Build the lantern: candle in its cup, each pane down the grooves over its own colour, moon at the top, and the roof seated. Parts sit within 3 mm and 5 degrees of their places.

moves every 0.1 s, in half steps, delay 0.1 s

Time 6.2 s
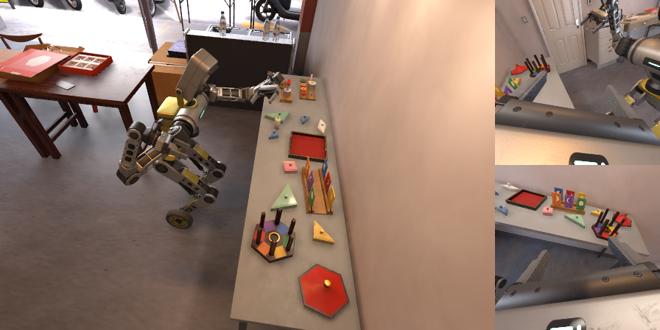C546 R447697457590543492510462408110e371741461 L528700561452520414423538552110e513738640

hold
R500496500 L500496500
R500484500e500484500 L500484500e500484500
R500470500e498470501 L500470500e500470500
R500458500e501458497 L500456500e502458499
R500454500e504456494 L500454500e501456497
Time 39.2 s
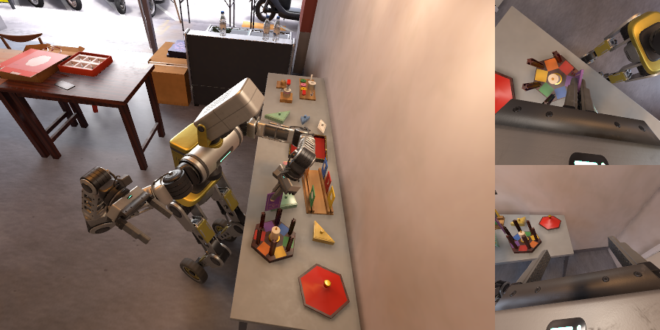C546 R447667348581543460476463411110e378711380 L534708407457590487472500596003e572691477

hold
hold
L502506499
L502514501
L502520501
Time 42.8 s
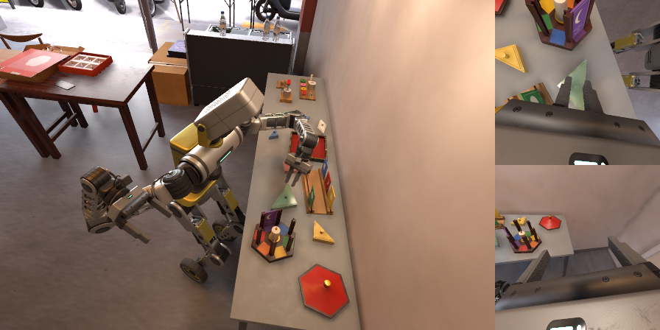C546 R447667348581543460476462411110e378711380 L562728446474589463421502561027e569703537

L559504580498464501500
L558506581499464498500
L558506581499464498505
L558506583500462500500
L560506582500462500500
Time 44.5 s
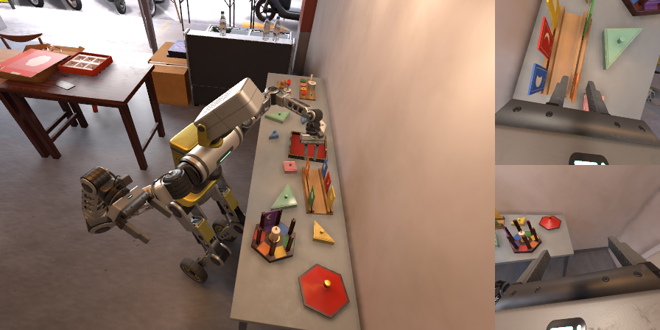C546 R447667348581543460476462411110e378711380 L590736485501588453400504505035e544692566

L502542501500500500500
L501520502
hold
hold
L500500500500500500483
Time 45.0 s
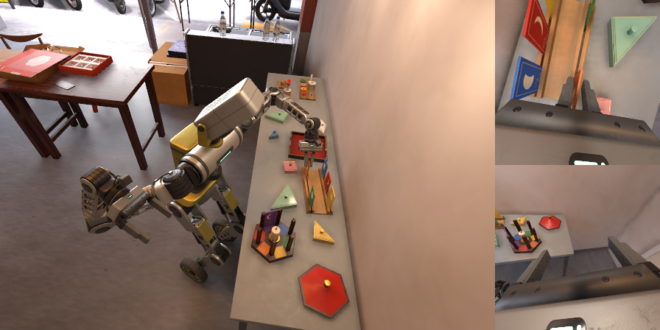C546 R448667348581543460476462411110e378711380 L590743485501588453400504505017e544692566

hold
hold
hold
L500494500
L498464499
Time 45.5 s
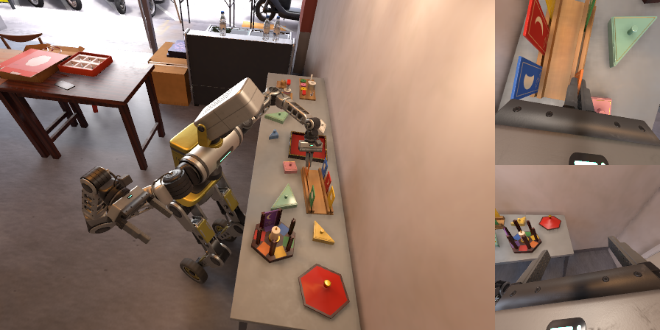C546 R448667348581543460476462411110e378711380 L591743485501588453400504505003e544692566

L498430499500498500500
L498408499500492500500
L498400494500486500500
L493400483501482502500
L487404470501480502500
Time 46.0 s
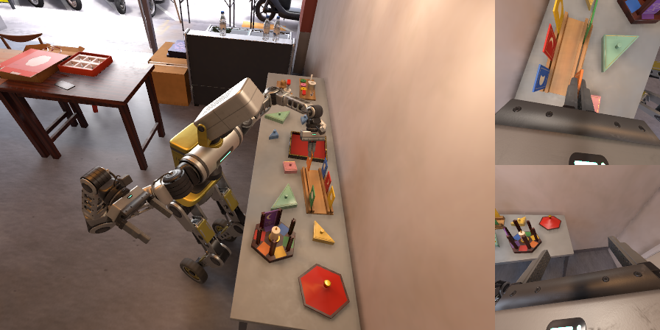C546 R448667348581543460476462411110e378711380 L590720483505589454400504496003e546692565

L477416452498478501500e548508465
Re500500500 L468432436498478501500e553502453
L458454423501478502500e562502442
L454474416501480502500e563500431
L453490412498480501500e558498428
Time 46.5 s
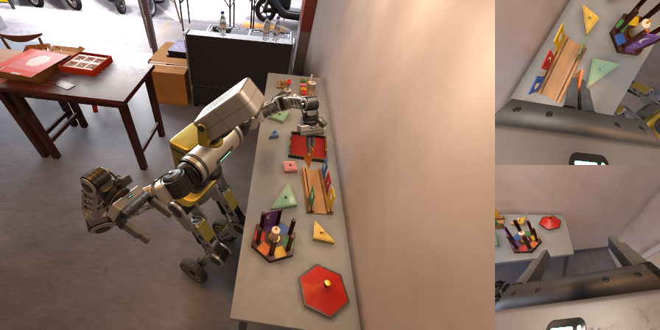C546 R448667348581543460476462411110e378710381 L580704466513589456403503476003e561694551

Re500500500 L452500410498482501500e554494421
L452504410499484502500
L452504410501484502500
L450506410500482500500
L450504409498482501500
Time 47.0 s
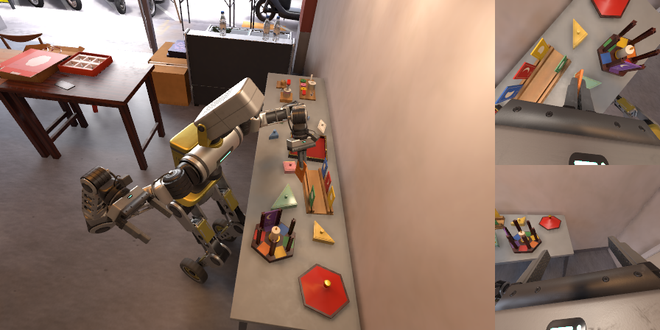C546 R448667348581543460476462411110e378711381 L568705442520589458408502461003e574691526

L450504410498484501500
L450504410498484501500
L452504410498484501500
L452504410501482502500
L450506410501482502500e484468396
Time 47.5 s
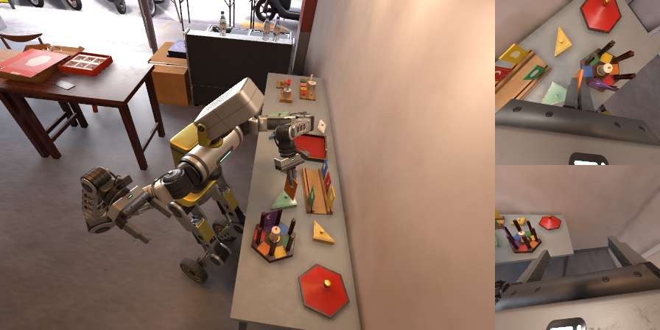C546 R448667348581543460476462411110e378710381 L554706418526589461415501447003e576686495

L450504410498484501500e472452406
L451504412498484501500e464456408
L451504412498484501500
L450504410498484501500
L450504410498484501500
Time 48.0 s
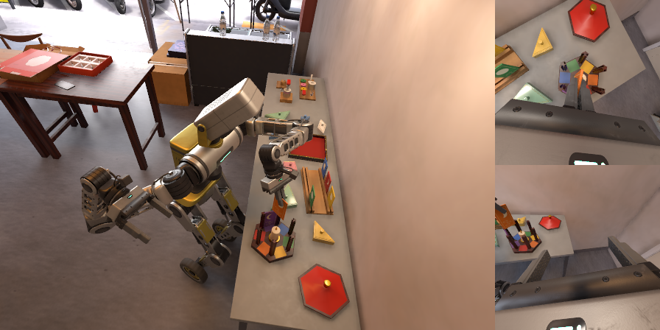C546 R448667348581543460476462411110e378711380 L541708394531589465424501434003e566676469

L450504410498484501500
L455504418498486501500
L472502448498492501500
L490500482
hold
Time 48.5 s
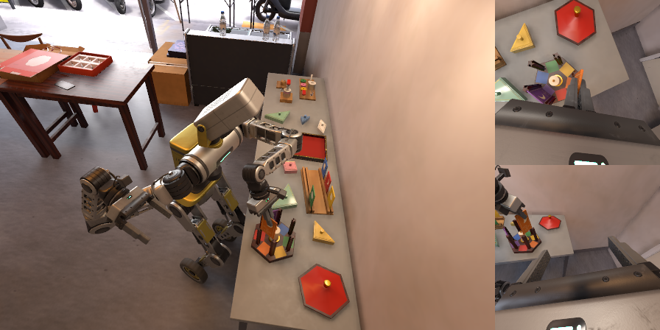C546 R447667348581543460476462411110e378711380 L532708378534588468431500427003e554675453

hold
L500506500
L500512500
L502518499
L500518500
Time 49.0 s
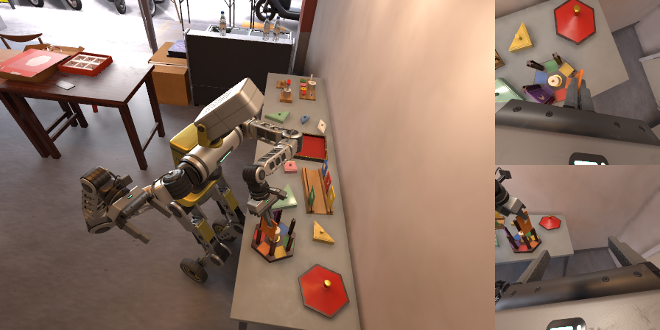C546 R448667348581543460476462411110e378711380 L532711378534588468431500427003e554676454

L500512500
hold
hold
hold
L500532500
L500566500
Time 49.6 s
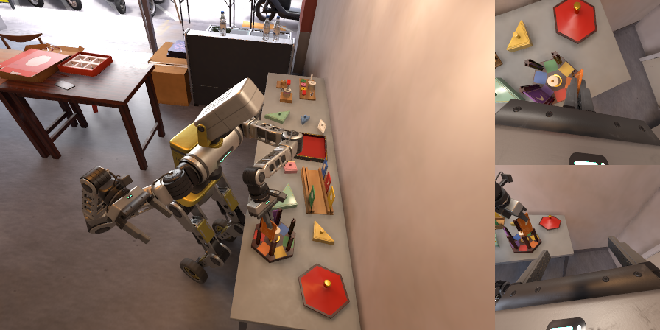C546 R447667348581543460476462411110e378711380 L532713378534589468431500427003e555678454

L500582500
L502580499
L502580501
L502576501
L500556500
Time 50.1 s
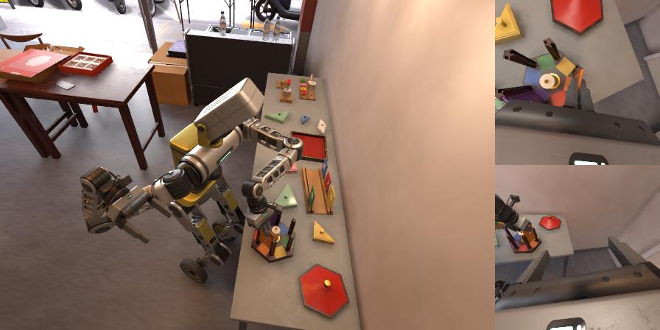C546 R447667348581543460476462411110e378711380 L532734378534588468431500427003e557688453

L500532500502500499513
L500514500
L500504500
hold
hold
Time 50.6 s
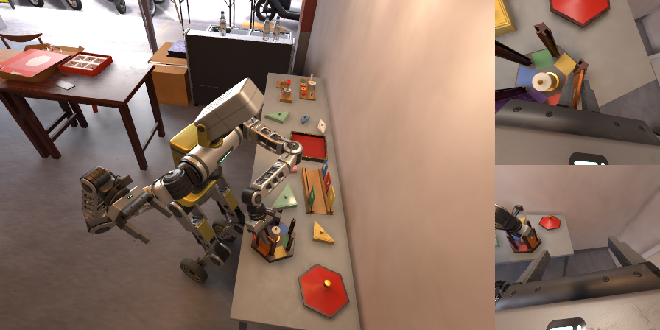C546 R448667348581543460476462411110e378711380 L532740378534588468431501428016e557691453

hold
L500458500
L504420505500502500500
L527428527500512500500
L551464554500522500503
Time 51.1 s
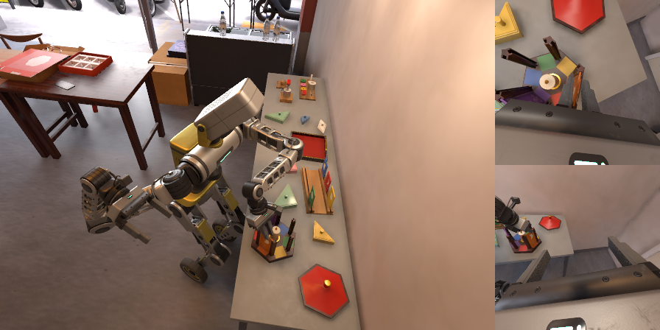C546 R447667348581543460476463411110e378711380 L534729380533589467429501430016e559685456

L566486566500528500500
L567496570500528500500
L564502568499528498500
L564506568499528498505
L566508568500530500500
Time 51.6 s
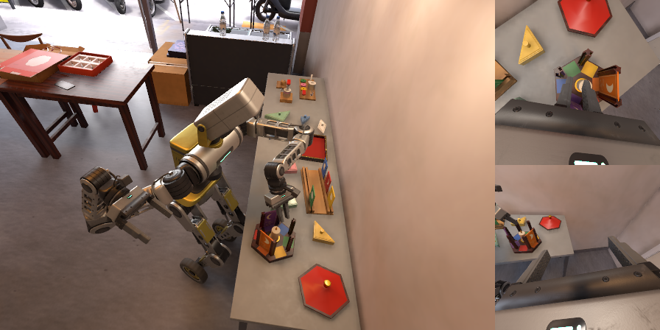C546 R447667348581543460476462411110e378711380 L552727398524588459413501451024e574687483

L567508570502528499500
L565508570501528498500
L564506568499528498505
L564506568500530500500
L565506570500530500500
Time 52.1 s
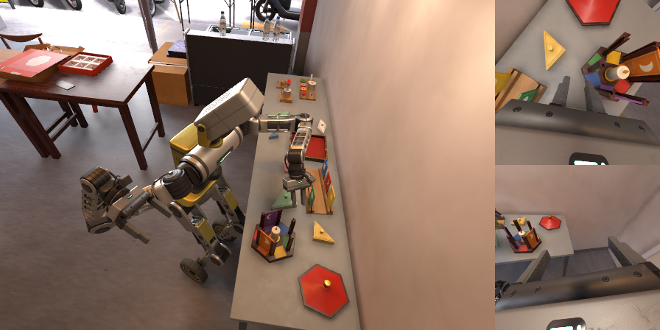C546 R448667348581543460476462411110e378711380 L569729417513588454403502475029e577693512

L567506570499528498500
L567506570501528498505
L565506570501530498500
L559506566499528498500
L537506541499518498500
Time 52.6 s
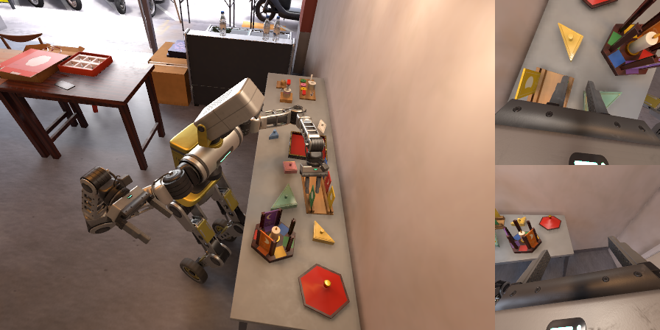C546 R448667348581543460476462411110e378711380 L586731436502587452400503501034e572696532

hold
L500500500
Le501492498
hold
hold
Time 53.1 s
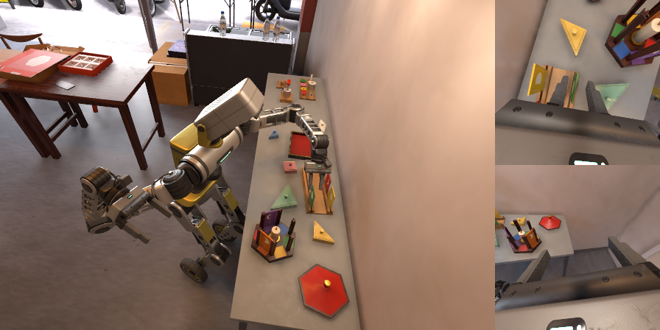C546 R448667348581543460476462411110e378711380 L588731437501588452400504504034e572696533

L499510498501500510500
L499522498499502519500
L500540500500502515500
L500552500499500504483
L500550500
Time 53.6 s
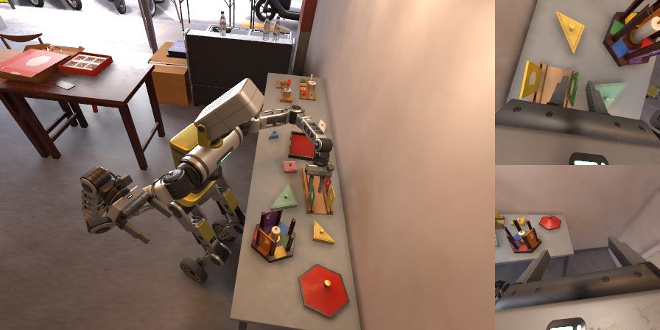C546 R448667348581543460476462411110e378711380 L588738437493587452400495505034e572699532

L500538500
L498518501
hold
L500500500
L502500499500500500483
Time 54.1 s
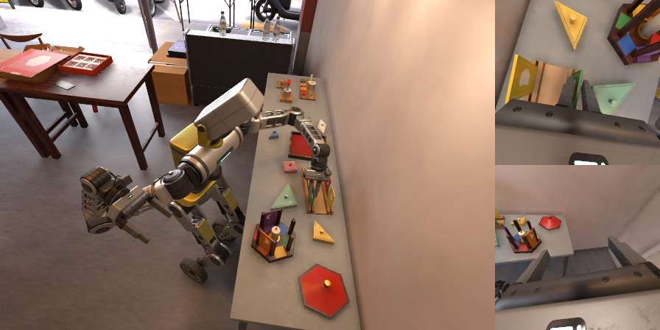C546 R447667348581543460476462411110e378711380 L588743437493587452400495505017e571701533

hold
L500494500
L500464500
L502430499
L501406498
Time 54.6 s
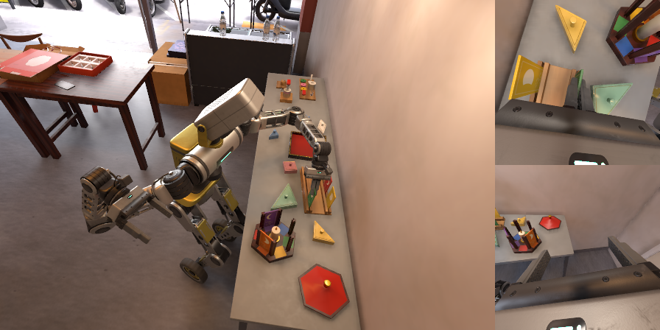C546 R448667348581543460476462411110e378711380 L588736437493587452400495505003e572698532

L498398494500502500500
L490396482502504499500e510458472
L480402468501506498500e513454459
L467418447499506498500e514460444
L459438431499508498500e514468429
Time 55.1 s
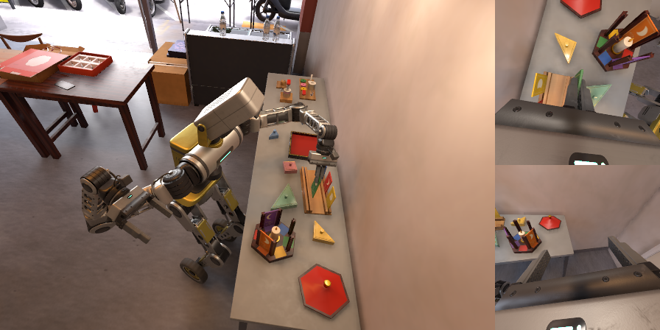C546 R447667348581543460476462411110e378711381 L584711430493588452400496508003e575688523

L450460417499508498500e512472421
L446482410499508498500e508480421
L445498406499508498500e503484413
L445506408499508498500
L445510408499508496500
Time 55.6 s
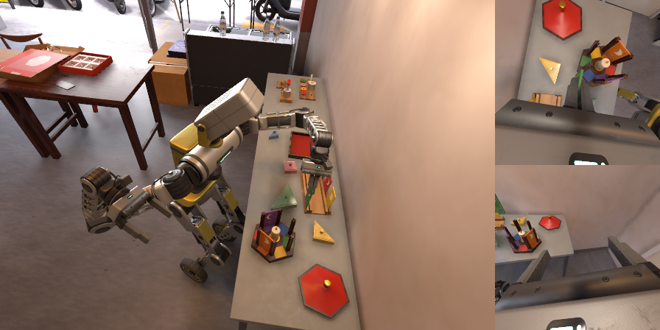C546 R448667348581543460476462411110e378711380 L570706407490588453401498516003e576682500

L445510408497508497500
L445510406498510499500
L447510414499508498500
L467506447
L489500483
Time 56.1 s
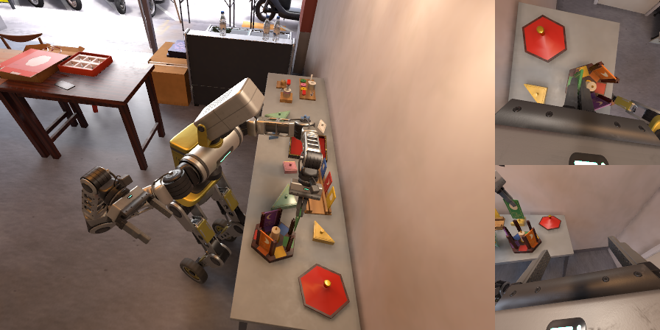C546 R447667348581543460476463411110e378711380 L557708385489588454403500523003e572681479

hold
hold
L500508500498502501500
L501514502
L502518501
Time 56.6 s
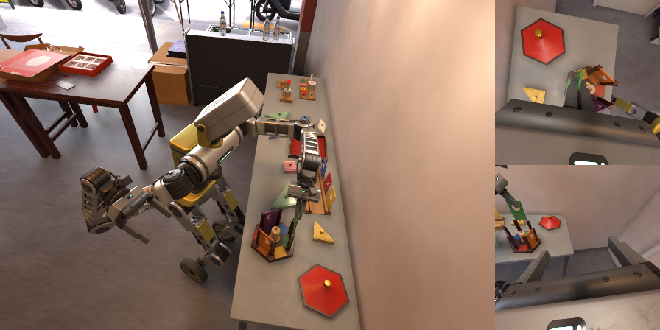C546 R447667348581543460476462411110e378711380 L557710385488587452403500523003e572682480

L500518500
L498514501
hold
hold
hold
L500532500
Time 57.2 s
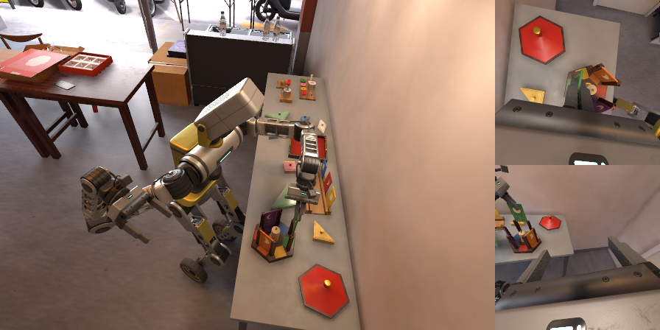C546 R447667348581543460476462411110e378711380 L557712385488587452403500523003e573684481

L500566500
L502582499
L502578499
L500578500
L500576500
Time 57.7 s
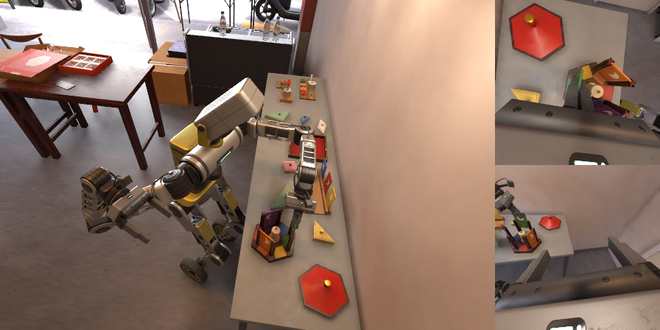C546 R447667348581543460476462411110e378711380 L557730385488587452403500523003e574693482

L500556500
L500532500500500500513
L500514500
hold
hold
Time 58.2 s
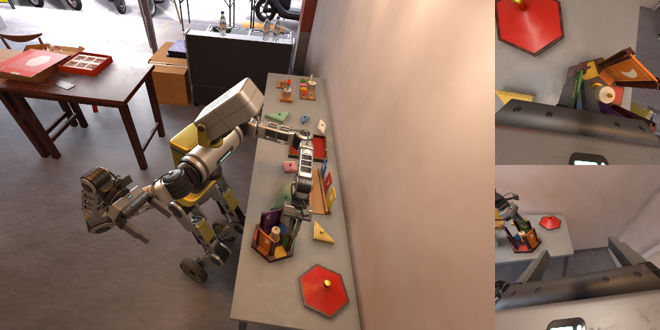C546 R448667348581543460476462411110e378711380 L557740385488587452403500523016e574698482

hold
hold
L500456500
L506420505
L529428527499498498500
L556464554499494498503
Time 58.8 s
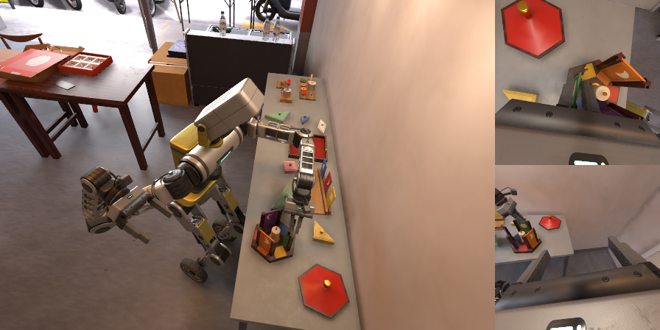C546 R447667348581543460476462411110e378711380 L558730386489587452403500523016e575692484

L571486569500492500500e515490571
L571496569500492500505
L572504566499492498500
L573508568499492498503
L573508568499492498500
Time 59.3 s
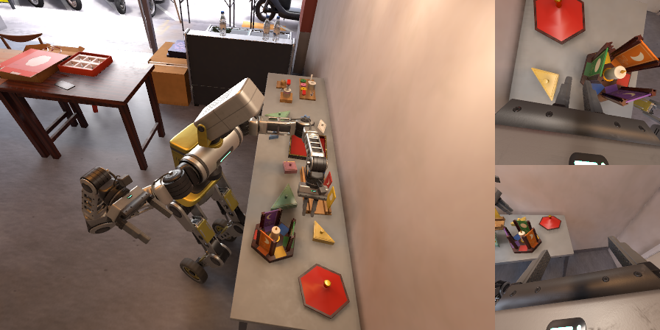C546 R447667348581543460476462411110e378711380 L576728404493587451401502516025e577692503

L571508569499494498503
L573508568499494498500
L573506568499492498503
L572506566499492498500
L572508566499492498500
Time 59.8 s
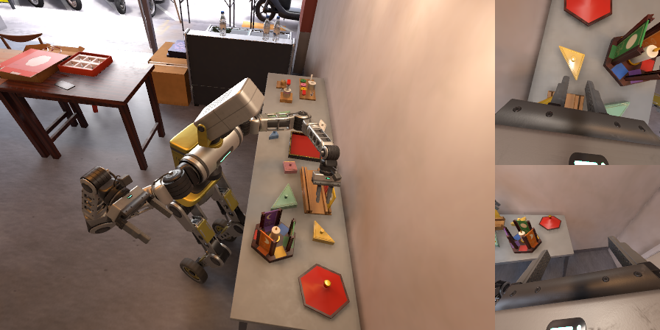C546 R448667348581543460476462411110e378711380 L596729422498587450401503509031e576695519

L573508568499492498500
L567506563499492498500
L541504540
L515502514500498500503
hold
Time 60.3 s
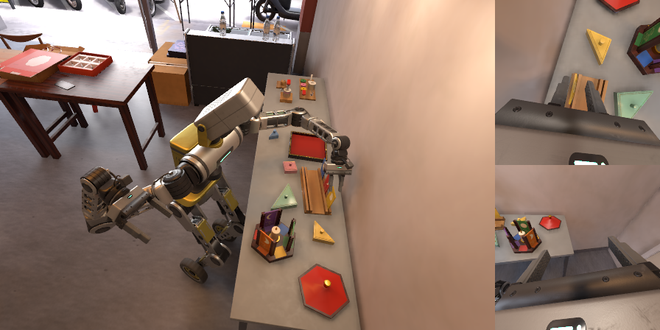C546 R448667348581543460476462411110e378711380 L611731436502586449400505504032e574696526

hold
hold
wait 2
L501510498500502508500
L503522495501504516500
L505540496500504513500
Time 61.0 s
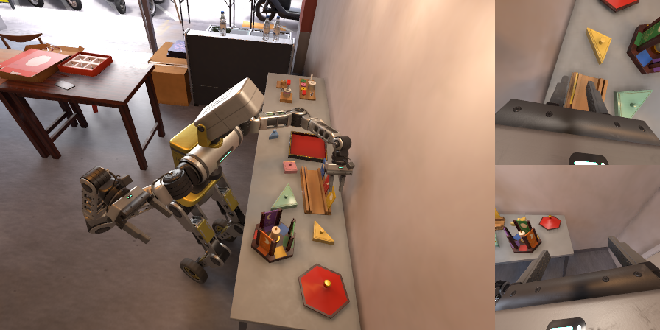C546 R447667348581543460476462411110e378711380 L611733436496586450400499505034e575697523

L501552498499502504483
L500548500
L500536500
L501520502
hold
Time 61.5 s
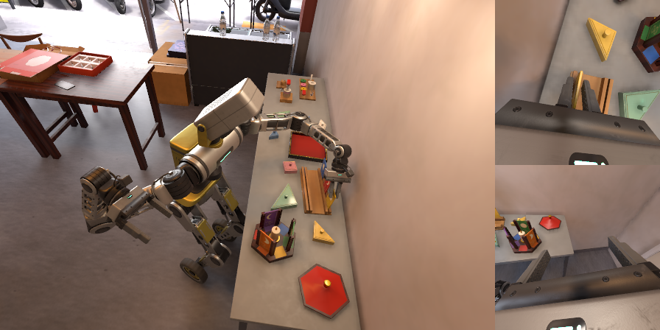C546 R448667348581543460476462411110e378711380 L611743435494586449400497506017e575701523

hold
L500498500500500500483
hold
hold
L500500500
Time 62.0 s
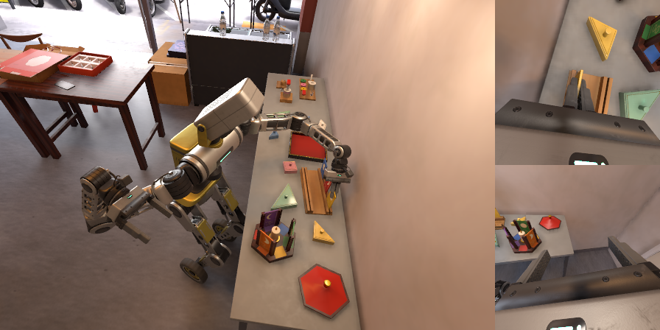C546 R447667348581543460476462411110e378711380 L611743435494586449400496506003e575701523

L500494500
L502466499e503478497
L502432499500502500500
L499406498500514500500
L493398496500526500500
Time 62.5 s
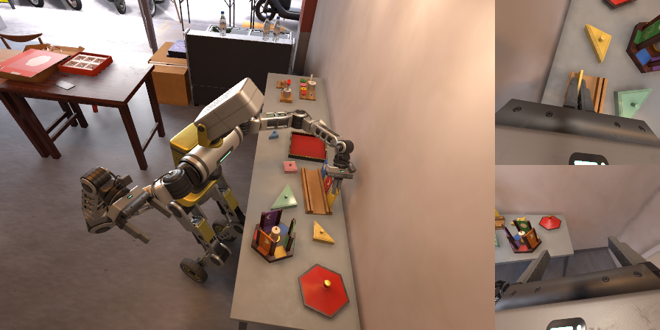C546 R447667348581543460476462411110e378711380 L611731435492586450401496510003e575696522

L484398488500534500500
L473406479499536498500
L461422466499538498500
L450438459499538498500
L438456446500538500500
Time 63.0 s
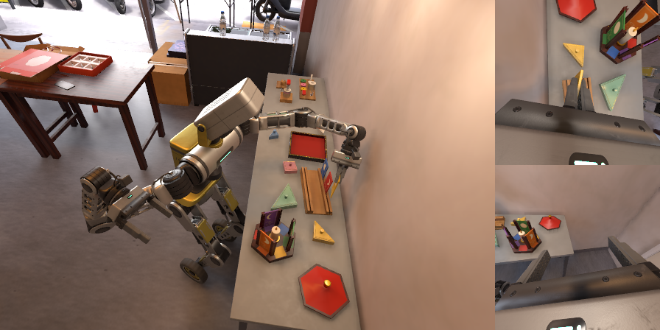C546 R448667348581543460476462411110e378711380 L603708429477586455409498542003e577686509

L429470438498536501500
L423488431498534501500
L423498429499532498500
L420504428499532498500
L420506428498530501500
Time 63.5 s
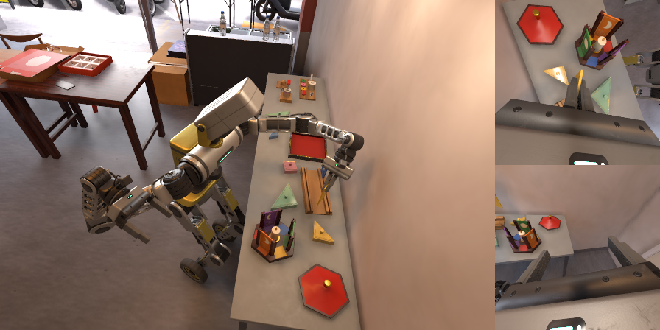C546 R448667348581543460476462411110e378711380 L583705411465586464427499568003e576684492

L421508430498530501500
L422506429500530500500
L420506428499530498500
L420506428498530499500
L423506429498530499500
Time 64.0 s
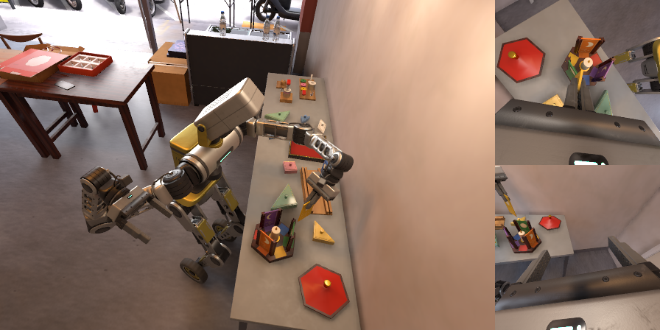C546 R447667348581543460476462411110e378711380 L561707392456586474449499586003e569683472

L423506431500530500500
L423506429499530498500
L426506434499528498500
L454504459498518501500
L485502486498506501500
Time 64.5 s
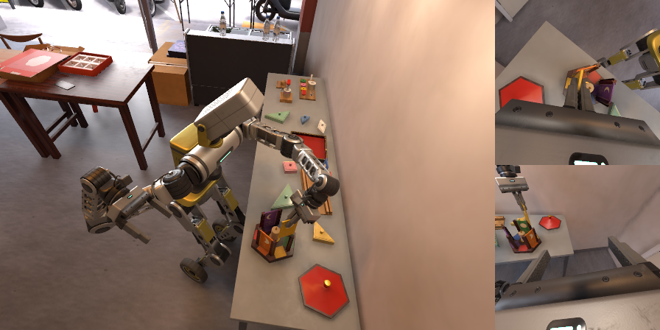C546 R447667348581543460475463411110e378711380 L543708375452586486472500596003e553681450

L502500499
hold
hold
L501508502
L502514501
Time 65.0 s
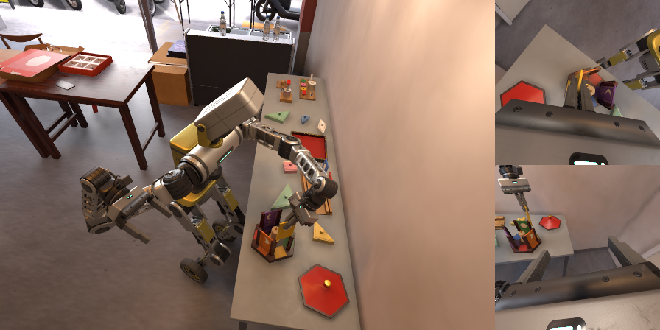C546 R447667348581543460476462411110e378711380 L543709375451586485472500596003e553681451

L502520499
L500518500
L500512500
hold
hold
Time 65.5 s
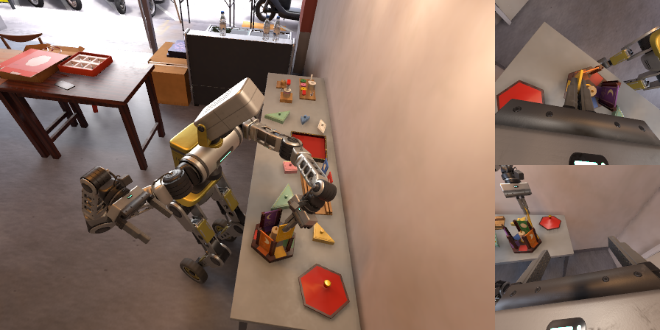C546 R447667348581543460476462411110e378711380 L543712375451586485471500596003e554683451

L500500500501500498500
L500506500
L501532502
L501562502
L502578501
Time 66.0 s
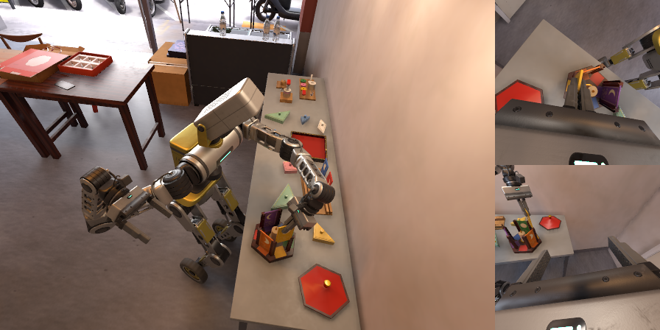C546 R447667348581543460476462411110e378711380 L543719375452586485471500596003e556687452

L502580499
L500580500
L501576502
L501556502
L502532499502500499513
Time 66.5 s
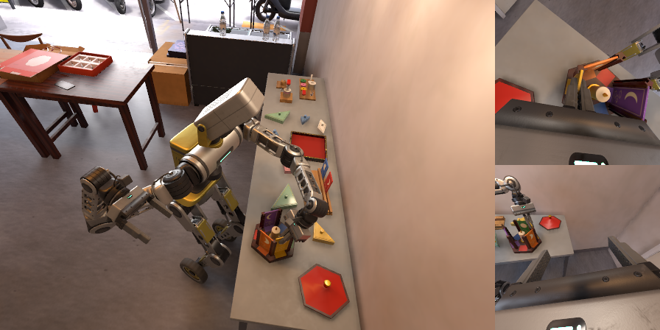C546 R448667348581543460476462411110e378711380 L543738375451586485471500596003e558698454

L502514499
hold
hold
hold
hold
L500456500
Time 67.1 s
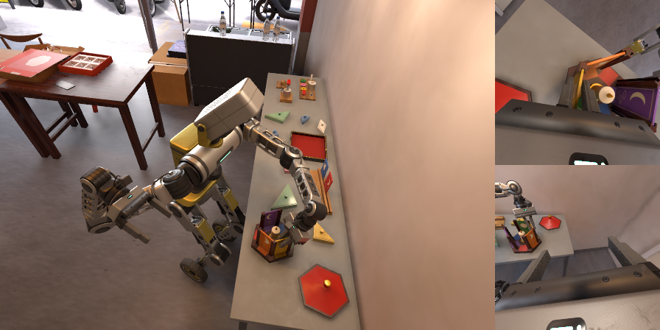C546 R448667348581543460476462411110e378711380 L543740375452586486471499596016e557699454

L504420505500498500500
L522428537499486498500
L545464572499476498500e572490593
L559486591500470500500e574502614
L559494591500470500503e560504616
